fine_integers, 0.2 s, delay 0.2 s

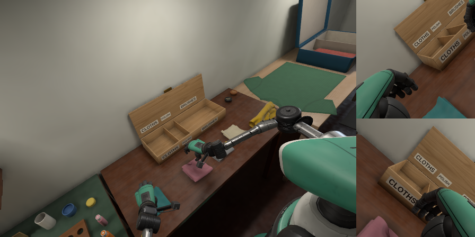R 595 -14 900, 30 4 -95, 94 12 31, 48, tips 15 16 125, 21 78 126, 4 79 126, -13 79 122, -28 81 110. L 542 268 928, 34 -13 -93, -88 31 -37, 69, tips 15 -5 124, 21 -89 126, 4 -89 126, -13 -90 122, -27 -92 108. Base. Camera 97 329 1692, 65 -40 -65, -62 -77 -15
59454,-1396,90042,19254,21940,3452,4792,1484,1567,12473,2142,7841,12572,375,7876,12573,-1293,7890,12166,-2794,8111,10961,54233,26827,92774,-16676,23692,-4561,6922,1501,-477,12444,2128,-8883,12560,379,-8914,12567,-1264,-8958,12153,-2734,-9153,10839,0,0,0

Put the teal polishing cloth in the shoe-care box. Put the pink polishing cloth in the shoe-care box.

58681,-1347,90363,18857,21804,3970,5962,1488,1003,12473,2141,8357,12571,375,8483,12573,-1293,8496,12166,-2745,8587,10960,54241,26832,92767,-16677,23690,-4556,6964,1510,-443,12442,2123,-8903,12558,383,-8935,12569,-1260,-8978,12153,-2727,-9175,10841,2,9,1
